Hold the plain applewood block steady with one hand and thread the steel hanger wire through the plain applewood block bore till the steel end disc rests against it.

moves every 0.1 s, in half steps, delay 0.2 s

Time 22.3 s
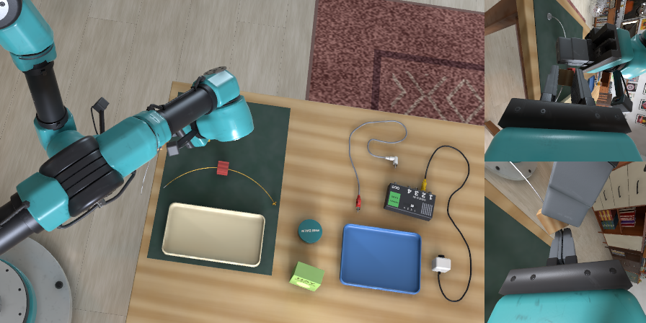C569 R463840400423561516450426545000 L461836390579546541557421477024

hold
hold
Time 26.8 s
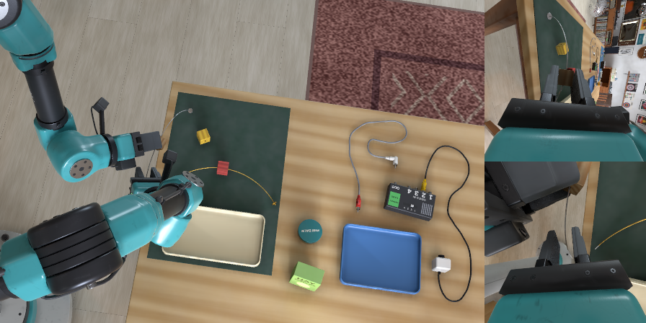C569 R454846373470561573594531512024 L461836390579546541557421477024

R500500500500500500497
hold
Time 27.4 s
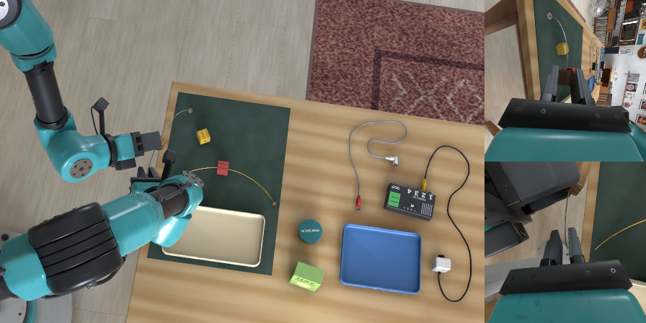C569 R454846373470561573594531512014 L461836390579546541557421477024

R500500500500500500497
hold
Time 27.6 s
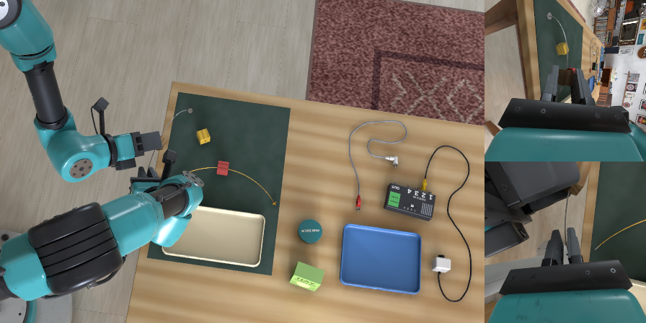C569 R454846373470561573594531512011 L461836390579546541557421477024

R500500500500500500497
hold
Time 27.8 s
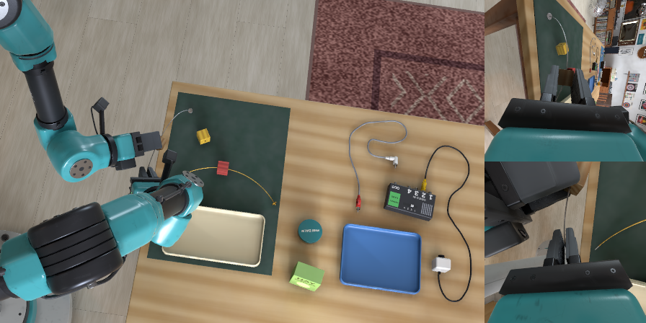C569 R454846373470561573594531512006 L461836390579546541557421477024

hold
R502500497
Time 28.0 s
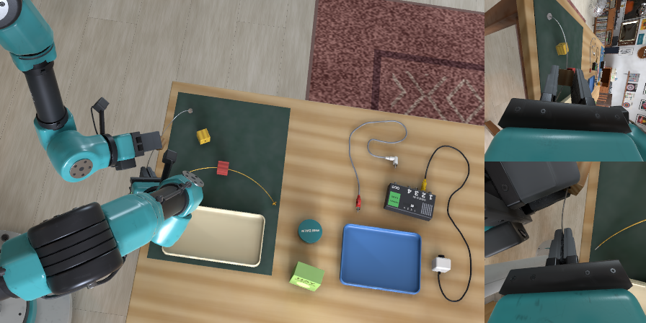C569 R454846373470561573594531512000 L461836390579546541557421477024

R511498488
R523494476499498497500
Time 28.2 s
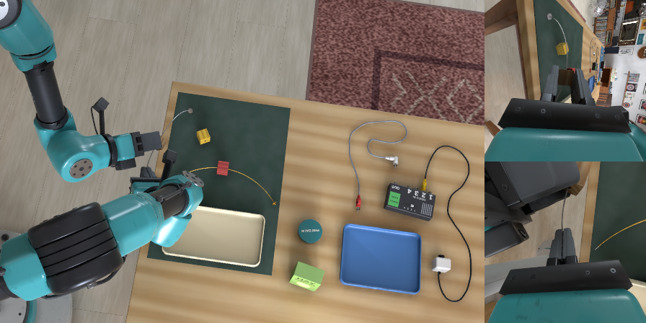C569 R454846373470561573594531512000 L461836390579546541557421477024

R524490461495490493500
R519488449492484486500
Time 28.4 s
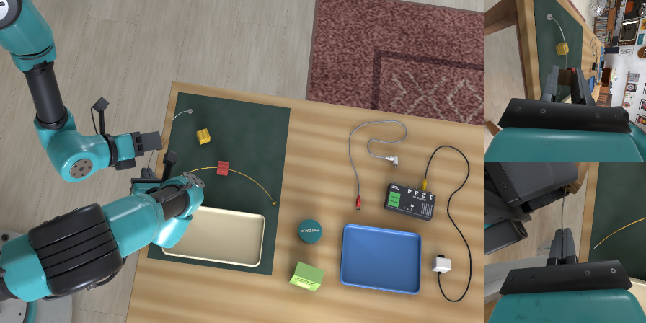C569 R455846372471561573594531512000 L461836390579546541557421477024

R516488442487478482500
R513488439485476478500
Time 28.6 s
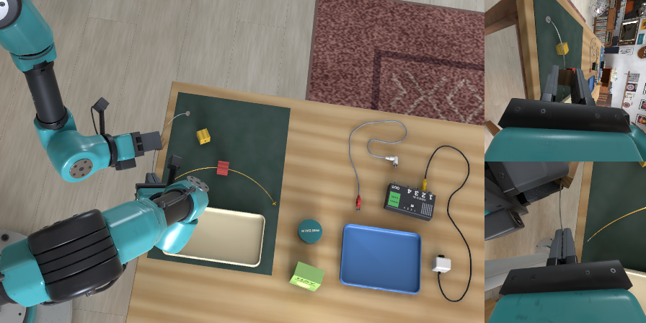C569 R458845368470563571595529515000 L461836390579546541557421477024

R515490444488474477500
R520492443488474477500
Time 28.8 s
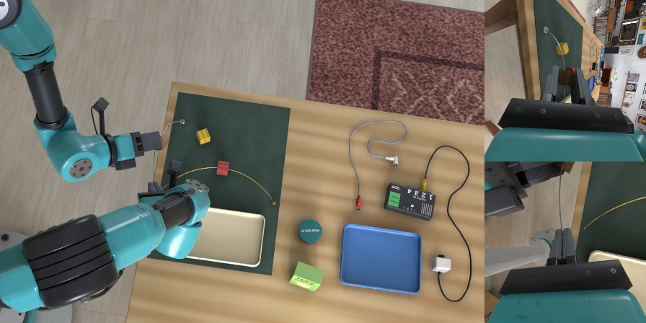C569 R460844362469568566595523521000 L461836390579546541557421477024

R525496443488474477500
R527496444490474476500
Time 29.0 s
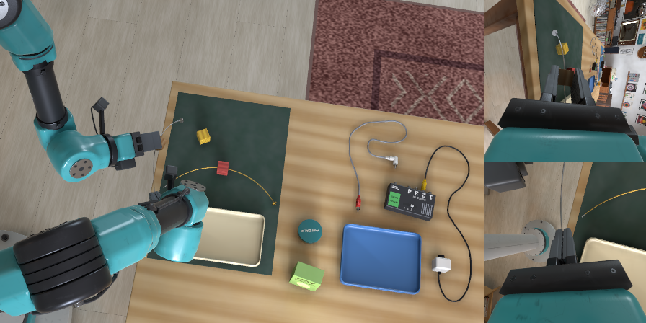C569 R461842356469574560594516529000 L461836390579546541557421477024

R527496447491476479500
R524498449493480484500
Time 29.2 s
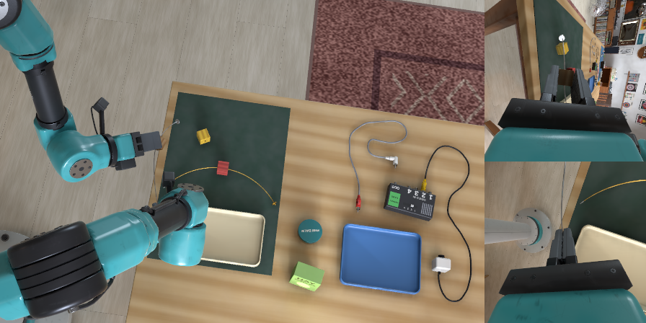C569 R464842349470579554592509538000 L461836390579546541557421477024

R520500456496484491500
R514500467497492496500
